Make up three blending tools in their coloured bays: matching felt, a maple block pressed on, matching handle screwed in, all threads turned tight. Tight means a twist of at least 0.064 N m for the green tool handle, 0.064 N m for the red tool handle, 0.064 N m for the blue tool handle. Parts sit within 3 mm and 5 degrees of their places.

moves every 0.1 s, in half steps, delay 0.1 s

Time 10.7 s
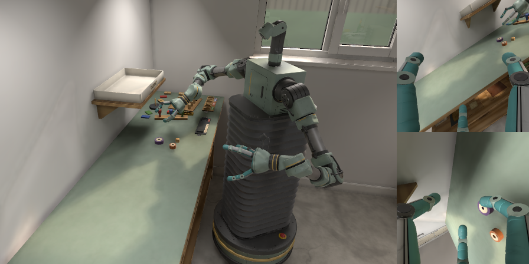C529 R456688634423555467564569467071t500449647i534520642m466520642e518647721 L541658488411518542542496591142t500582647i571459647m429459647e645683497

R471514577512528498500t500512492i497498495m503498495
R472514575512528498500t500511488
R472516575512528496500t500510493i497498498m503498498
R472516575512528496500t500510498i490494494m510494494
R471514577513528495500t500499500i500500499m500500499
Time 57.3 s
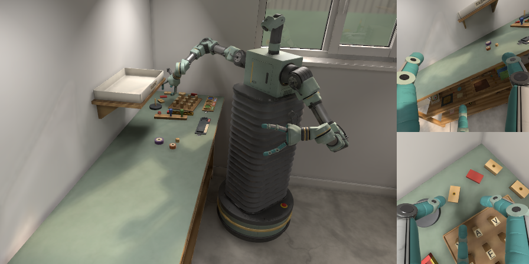C529 R452690759460579547591528531069t500457645i537521645m463521645e520614777 L582658534403518519519496598142t500582647i571459647m429459647e681682567

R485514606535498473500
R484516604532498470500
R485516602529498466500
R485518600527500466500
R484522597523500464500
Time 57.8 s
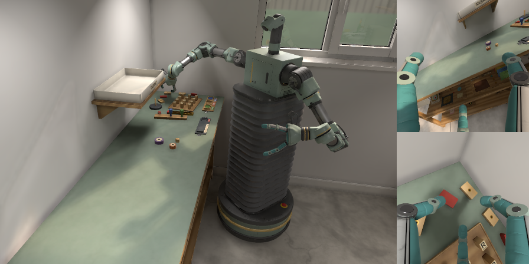C529 R449694784477572565593497536069t500457645i537521645m463521645e518621776 L582658534403518519519496598142t500582647i571459647m429459647e681682567

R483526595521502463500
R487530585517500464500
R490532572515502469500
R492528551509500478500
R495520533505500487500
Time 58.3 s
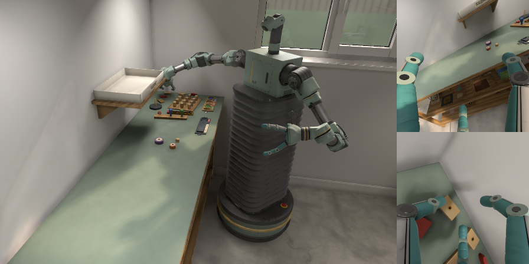C529 R446701804498566575589466532069t500457645i537521645m463521645e513637769 L582658534403518519519496598142t500582647i571459647m429459647e681682567

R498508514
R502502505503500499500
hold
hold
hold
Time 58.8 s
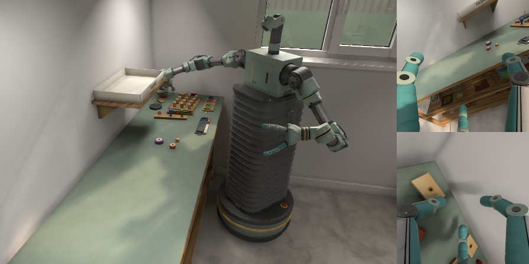C529 R445704807501564576587462531069t500457645i537521645m463521645e511642765 L582658534403518519519496598142t500582647i571459647m429459647e681682567

hold
R503494499
R503486497
R507476494
R517462485
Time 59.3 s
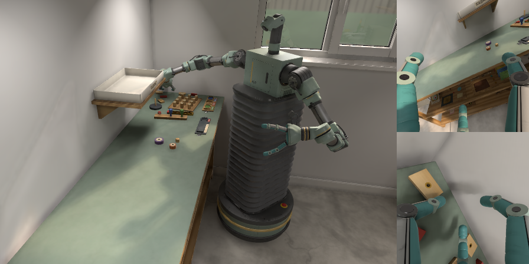C529 R445703807501564577587462531069t500457645i537521645m463521645e511642765 L582658534403518519519496598142t500582647i571459647m429459647e681682567

R528452475
R540446460
R550448447
R558456437
R564466433
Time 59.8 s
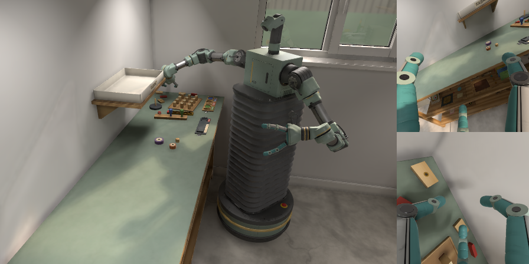C529 R452693799500564577587462531069t500457645i537521645m463521645e515631772 L582658534403518519519496598142t500582647i571459647m429459647e681682567

R561476436
R555484445499502497500
R541490458
R529494471
R517496485
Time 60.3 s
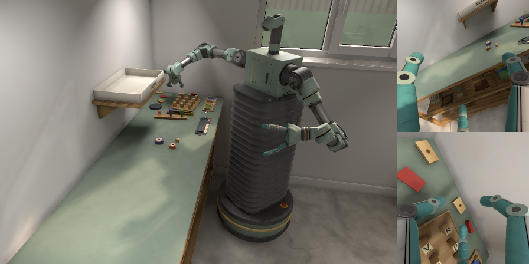C529 R464688786501564577587462531069t500457645i537521645m463521645e518622775 L582658534403518519519496598142t500582647i571459647m429459647e681682567

hold
hold
hold
B499499501
B495494510
B486484527
